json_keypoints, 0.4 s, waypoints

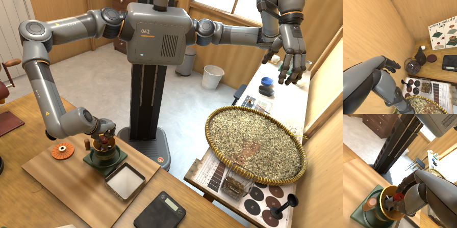R 452 -247 890, 1 1 -100, -76 65 0, 18, tips 18 31 123, 25 65 124, 6 66 124, -13 41 58. L 524 305 1281, 0 0 -100, -100 0 0, 96, tips 17 13 122, 29 -106 123, 6 -107 125, -18 -107 121. Base. Camera 1018 -179 1557, -71 25 -66, 19 97 16
{"right": {"points": [450.6, -248.5, 1009.9, 466.6, -259.1, 889.9, 437.4, -234.4, 889.9], "thumb": [17.7, 30.5, 122.7], "index": [25.2, 65.0, 124.5], "middle": [5.6, 65.6, 123.9], "ring": [-13.4, 41.3, 57.7]}, "left": {"points": [523.6, 305.1, 1401.3, 465.7, 305.2, 1281.3, 581.7, 305.1, 1281.3], "thumb": [16.9, 12.7, 121.9], "index": [29.1, -106.0, 123.5], "middle": [5.6, -106.9, 124.6], "ring": [-18.0, -107.0, 121.0]}, "base": [0.0, 0.0, 0.000]}

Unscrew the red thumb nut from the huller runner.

{"right": {"points": [452.3, -245.4, 1009.8, 464.2, -241.3, 889.9, 441.6, -247.6, 889.7], "thumb": [20.4, 57.6, 112.3], "index": [24.2, 50.4, 119.9], "middle": [5.6, 52.5, 118.5], "ring": [-13.3, 41.3, 57.6]}, "left": {"points": [523.7, 305.7, 1401.1, 465.7, 305.6, 1281.2, 581.7, 305.5, 1281.1]}}
